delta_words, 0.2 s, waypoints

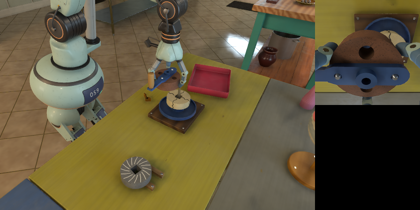R 50 443 688, 0 100 0, 89 0 45, 91, tips 0 -55 147, 47 26 147, -45 25 147. Base. Camera 638, 2 64 77, 100 -3 0

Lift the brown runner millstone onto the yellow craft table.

R left 46 up 1 near 28 tipaway 0 close 15t500525497i466479490m534480490 B500500500
